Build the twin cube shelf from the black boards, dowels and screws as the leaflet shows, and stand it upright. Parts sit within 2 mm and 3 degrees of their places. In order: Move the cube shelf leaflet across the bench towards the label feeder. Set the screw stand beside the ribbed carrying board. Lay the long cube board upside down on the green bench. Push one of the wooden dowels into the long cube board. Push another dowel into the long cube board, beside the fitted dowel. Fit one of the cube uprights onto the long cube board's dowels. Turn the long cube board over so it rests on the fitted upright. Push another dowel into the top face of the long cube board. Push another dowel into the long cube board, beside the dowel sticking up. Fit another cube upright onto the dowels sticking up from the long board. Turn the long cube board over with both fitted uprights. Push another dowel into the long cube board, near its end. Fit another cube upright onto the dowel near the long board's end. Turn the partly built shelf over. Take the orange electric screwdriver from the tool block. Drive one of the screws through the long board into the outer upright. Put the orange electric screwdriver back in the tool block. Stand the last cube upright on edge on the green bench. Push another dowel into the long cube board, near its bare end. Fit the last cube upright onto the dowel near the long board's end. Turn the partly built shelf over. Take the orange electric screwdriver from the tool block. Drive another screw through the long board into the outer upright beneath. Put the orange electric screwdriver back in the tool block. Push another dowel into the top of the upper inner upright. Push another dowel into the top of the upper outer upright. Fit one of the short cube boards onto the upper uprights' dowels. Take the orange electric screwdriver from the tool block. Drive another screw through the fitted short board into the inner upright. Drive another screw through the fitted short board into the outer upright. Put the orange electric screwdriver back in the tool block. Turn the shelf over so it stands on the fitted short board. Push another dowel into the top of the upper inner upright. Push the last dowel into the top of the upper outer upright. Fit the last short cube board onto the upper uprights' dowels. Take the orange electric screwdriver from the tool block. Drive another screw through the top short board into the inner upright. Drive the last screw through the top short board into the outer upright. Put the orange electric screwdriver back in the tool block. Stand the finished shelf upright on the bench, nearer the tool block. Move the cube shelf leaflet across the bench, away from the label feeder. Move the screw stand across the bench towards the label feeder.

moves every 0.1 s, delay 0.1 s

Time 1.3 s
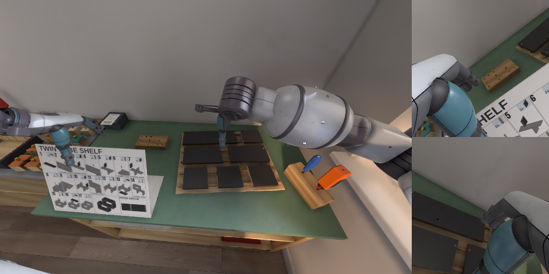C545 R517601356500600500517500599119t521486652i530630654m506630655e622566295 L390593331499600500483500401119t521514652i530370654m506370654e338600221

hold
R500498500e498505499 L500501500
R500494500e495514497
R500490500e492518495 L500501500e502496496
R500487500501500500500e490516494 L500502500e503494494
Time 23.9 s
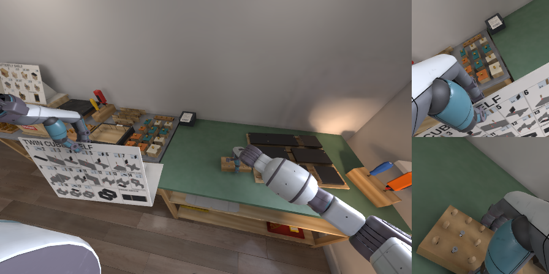C545 R545683373500600499504501600084t522503654i530607655m506608654e623623262 L392588325499598481493481402000t520447652i529431654m505430655e334592232

R500500500
R500498500i500501500m500501500 Lt513470486
R500495500t500499500
R500491500t500498500i500503500m500503500
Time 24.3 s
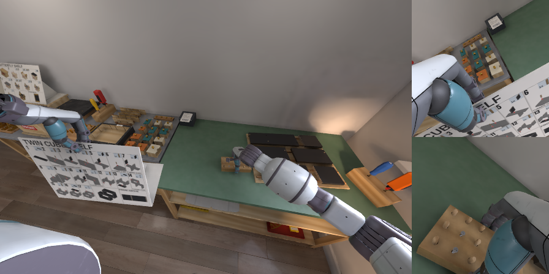C545 R545682373500600499504501600089t522501653i530610655m506610655e623623262 L392588325499598481493481402000t520447652i529431654m505430655e334592232

R500485500t500493500i500509500m500509500
R500478501t500490500i500514500m500514500
R502472502t500489499i500513500m500514500
R508469505i500508500e509486507
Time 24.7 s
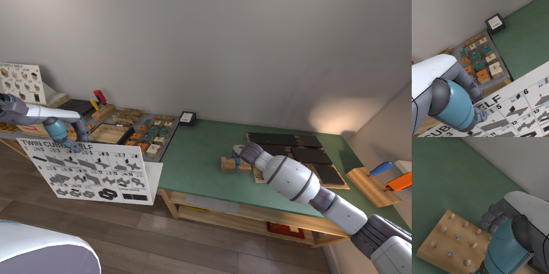C545 R544677373500600499504501600104t522494653i530619655m506618655e624621263 L392588325499598481493481402000t521448652i529431654m505430654e334592232

R515472509e511484507
R524479515t500501500e512484505
R532486520500500500500e511485503
R539491524e512485501
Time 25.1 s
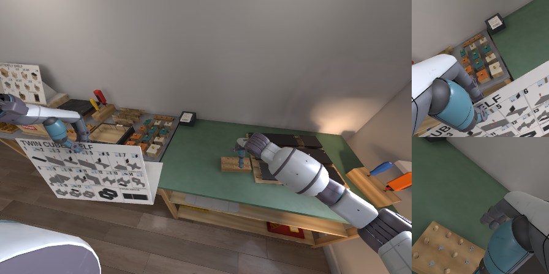C545 R550666377500600499504501600118t522488652i530626655m506627655e628616266 L392588325499598481493481402000t521448652i529431654m505431654e334592232

R541494526e510486502
R543497526e509488502
R543496527501501500500e508488503
R543496527
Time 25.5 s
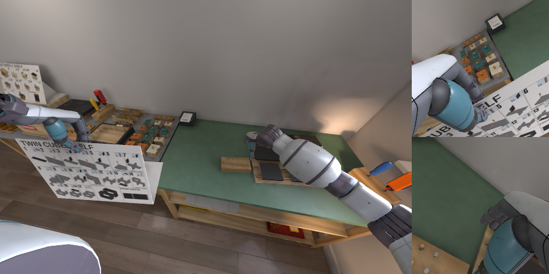C545 R569663388500600498504502600117t522489652i530626655m506627655e633609267 L392588325499598481493481402000t522448652i529431654m505431654e334592232

R542496526
R543496526
R542496525
R543497526
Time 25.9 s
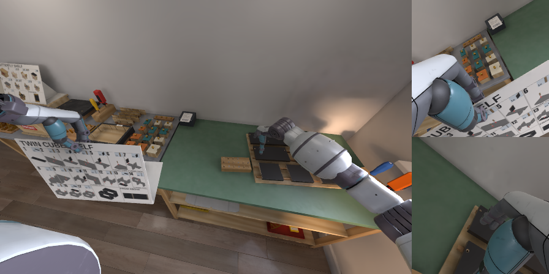C545 R584662398500600499505501600117t522489652i530626655m506627655e634605268 L392587325499598481493481402000t522448652i529431654m505431654e334592232

R543496526501501500500
R542496526
R542496526e498488514 Lt510470485m501512494
R542497526e496487516
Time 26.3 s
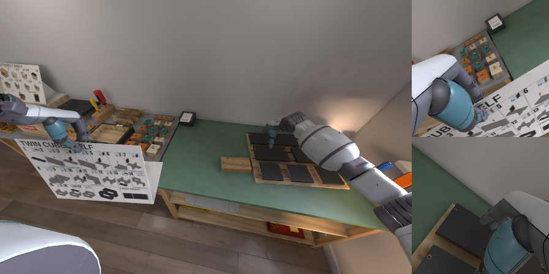C545 R602660408499600499506501600117t522489652i530626655m506627655e634602273 L392587325499598481493481402000t522448652i529431654m505431654e334592232

R542497526501501499500
R539499524
R535504521
R527511517
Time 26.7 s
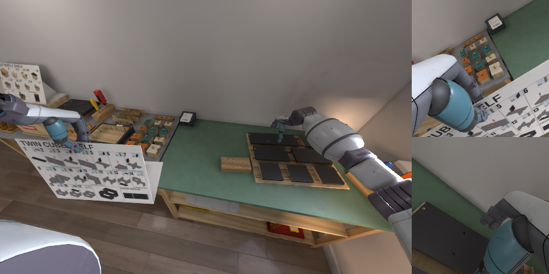C545 R620659420500600499506501600117t522489652i530626655m506627655e630596282 L392588325499598481493481402000t522448652i529431655m506431654e334592232

R519519511
R509522506
R504520502
R500513501
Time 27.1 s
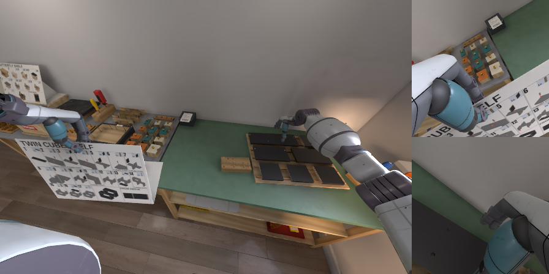C545 R627666424500600499506501600117t522489652i530626655m506627655e626597285 L392588325499598481493481402000t522448652i529431655m506431654e334592232

R500506500
hold
R500501499
hold
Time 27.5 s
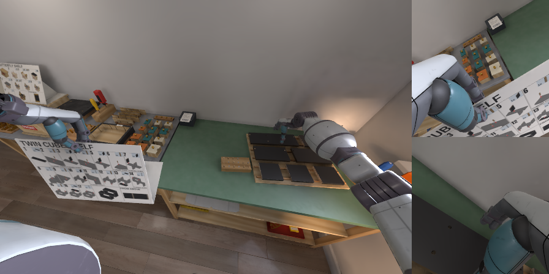C545 R627669425500600500507500600117t522489652i530626655m506627655e625599286 L392588325499598481493481402000t522448652i529431655m506431654e334592232

hold
R500503500 Lt509470485
R500506500500501500500
R500510501
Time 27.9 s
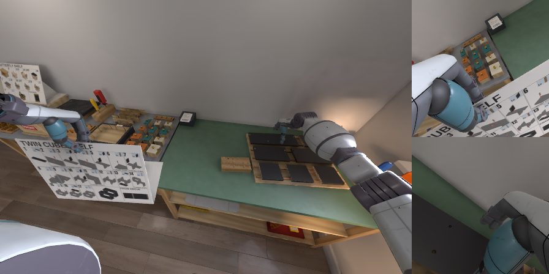C545 R627671425500600500507500600117t522489652i530626655m506627655e624599286 L392588325499598481493481402000t521448652i529431655m506431654e334592232

R501512501
R500515501
R500516501
R500514500
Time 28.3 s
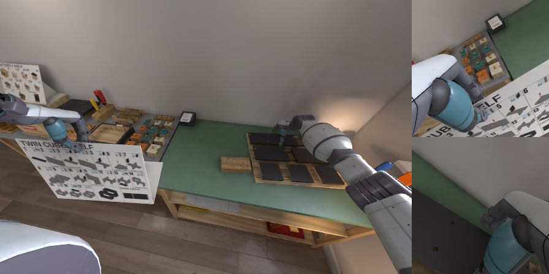C545 R628675425500600500507500600117t522489652i530626655m506627655e623600287 L392588325499598481493481402000t521448652i529431655m506431654e334592232

R501512500500501500500
R500510500
R499507500
R500503500
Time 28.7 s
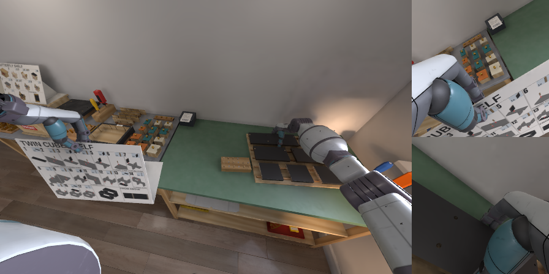C545 R628680425500600500508500600117t522489652i530626655m506627655e620602288 L392588325499598481493481402000t521448652i529431655m506431654e334592232

R500501500
R500501500 Lt508471486
hold
hold
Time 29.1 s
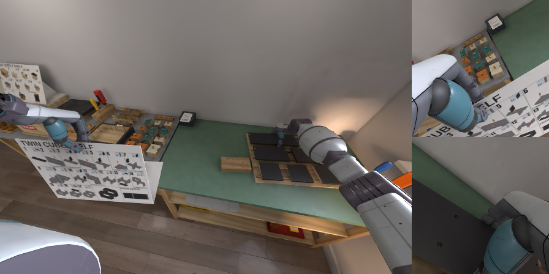C545 R628681425500600500508500600117t522489652i530626655m506627655e620602288 L392588325499598481493481402000t521448652i529431654m506431654e334592232

hold
Rt499505501m500499500
Rt499508501i500498500m500495500
hold
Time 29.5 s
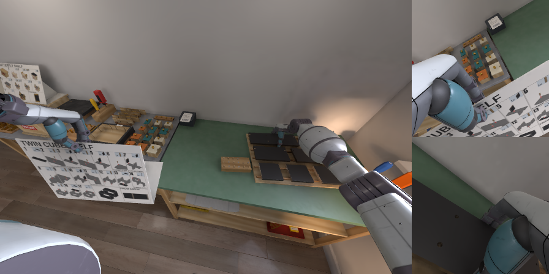C545 R628681425500600500508500600113t521492653i530625655m506625655e620602288 L392588325499598481493481402000t521448652i529431654m506431654e334592232

Rt500501500i500502499m500495500
Ri500504499m500495500
Rm500495500
Rm501500500
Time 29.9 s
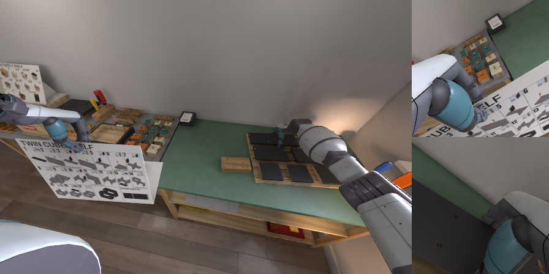C545 R628681425500600500508500600111t521491653i530625655m506620655e620603288 L392588325499598481493481402000t521448652i529431654m506431654e334592232

Rt500518503i500492502m500495500
Rt501535502i499480504m500489500
Rt501548500i499471505m500484500
Rm500482499
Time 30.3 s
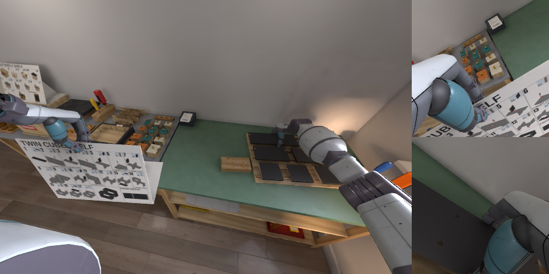C545 R628681425500600500508500600106t522496654i530623656m506621654e620602288 L392588325499598481493481402000t521448652i529431654m506431654e334592232

Rm500481500
Rt501545499
hold
hold
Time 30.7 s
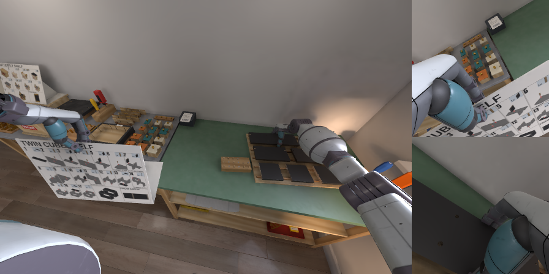C545 R628681425500600500508500600106t521496654i530623656m505620655e620603288 L392588325499598481493481402000t521448652i529431654m506431654e334592232

L499502501
L497505503501500500500
L494510506502500500500
L490515509503500500500
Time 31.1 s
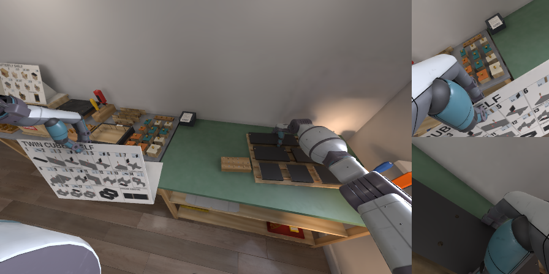C545 R628681425500600500508500600106t521496654i530623656m505620655e620603288 L391589326499598482493482402000t521448652i529431654m506431654e334592231

L487521513503500499500
L485526516504501499500
L484529518505501499500
L485530518505500499500
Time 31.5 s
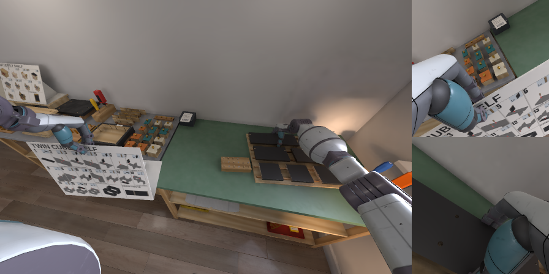C545 R628681425500600500508500600106t521496654i530623656m505620655e620603288 L385599332500599486492486401000t521448652i529431654m506431654e337598227

L491526518505500500500
L500521517504500500500t508471486i500522490
L512513515503500500500
L522507514503500500500
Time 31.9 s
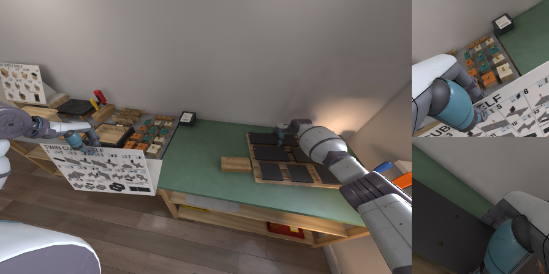C545 R628681425500600500508500600106t521496654i530623656m505620655e620603288 L383609339501600491492491401000t522448652i532431655m506431654e340604223

L533499512
L539495510
L544492510500500500500e487474532
L545491510e486467536
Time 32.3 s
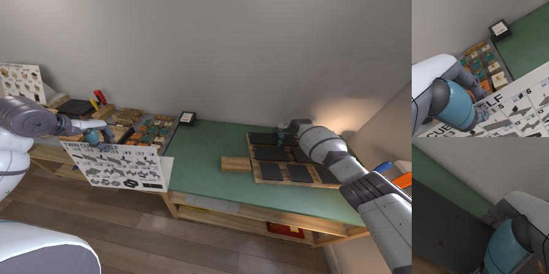C545 R628681425500600500508500600106t521496654i530623656m505620655e620603288 L396609344501600493492493401000t524448652i535432654m506431654e338600231

L546491510
L544491510500500499500
L536493508
L527494506500499499500
